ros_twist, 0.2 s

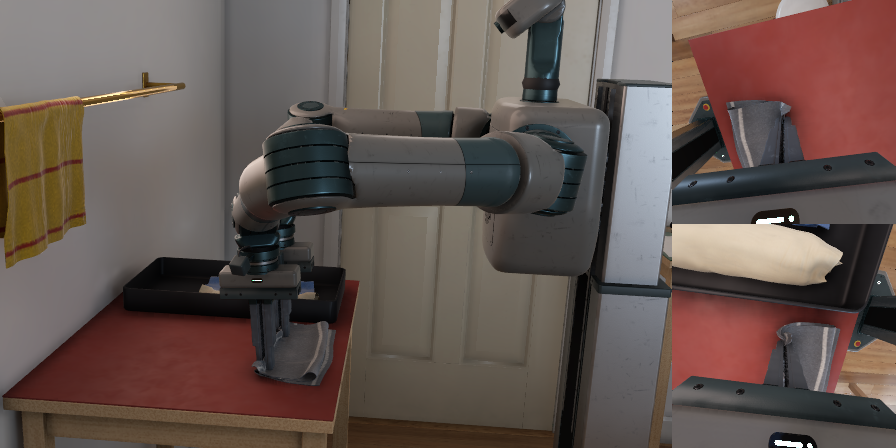R 504 76 14, -7 1 -100, -100 0 7, 4. L 505 228 14, -7 0 -100, 100 0 -7, 3. Base. Camera 275 1408 539, 10 -97 -23, -99 -11 3

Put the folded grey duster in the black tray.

right_twist: {linear: {x: -0.003, y: 0.000, z: 0.010}, angular: {x: 0.00, y: 0.00, z: 0.00}}
right_gripper: {position: 0.006}
left_twist: {linear: {x: -0.001, y: 0.002, z: 0.012}, angular: {x: 0.00, y: 0.00, z: 0.00}}
left_gripper: {position: 0.004}
cmd_vel: {linear: {x: 0.000, y: 0.000}, angular: {z: 0.00}}
